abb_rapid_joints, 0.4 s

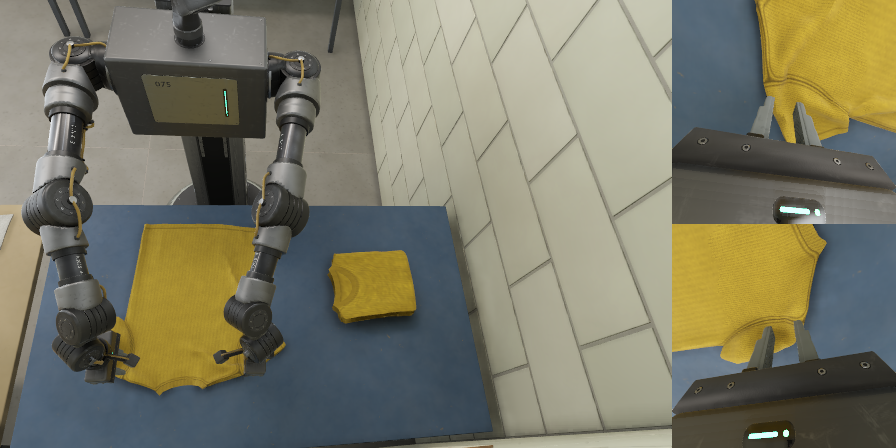R joints 91 1 -137 33 -53 44 47, 702 -177 853, 0 14 -99, 100 0 0, 28. L joints 89 -5 -140 27 -53 48 50, 704 136 852, 0 -14 -99, -100 0 0, 28. Torso joints 719. Base. Camera 926 159 2075, -44 17 -88, 7 99 15
T_ROB_R: MoveAbsJ [91.2,0.9,-136.6,33.3,-53.4,44.1,47.4], vmax, fine, tool0;
T_ROB_R: g_MoveTo 28.0;
T_ROB_L: MoveAbsJ [89.5,-5.1,-139.5,27.4,-52.7,47.6,49.8], vmax, fine, tool0;
T_ROB_L: g_MoveTo 27.7;
Set_torso [718.9];
Set_base [0.0,0.0,0.0];

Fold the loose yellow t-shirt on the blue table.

T_ROB_R: MoveAbsJ [96.8,4.7,-130.9,42.1,-58.9,39.2,48.1], vmax, fine, tool0;
T_ROB_R: g_MoveTo 31.0;
T_ROB_L: MoveAbsJ [95.6,-1.0,-130.7,36.9,-60.8,40.8,49.3], vmax, fine, tool0;
T_ROB_L: g_MoveTo 30.7;
